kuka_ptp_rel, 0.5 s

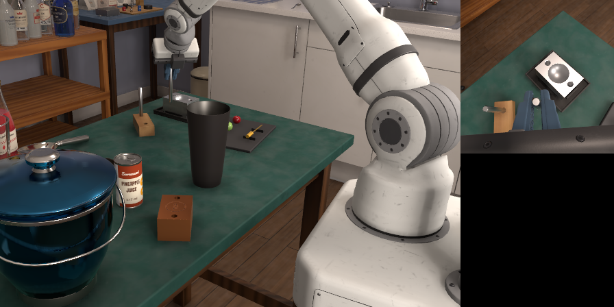R joints 26 46 79 -30 23 45, 731 -368 140, 42 -41 -81, -71 -70 -1, 9. Torso joints 485. Base. Camera -15 798 530, 39 -82 -41, -89 -45 4

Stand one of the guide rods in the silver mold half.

PTP_REL {A1 1.88, A2 0.98, A3 -2.09, A4 3.54, A5 0.27, A6 -4.98}
GRIP(0.0)
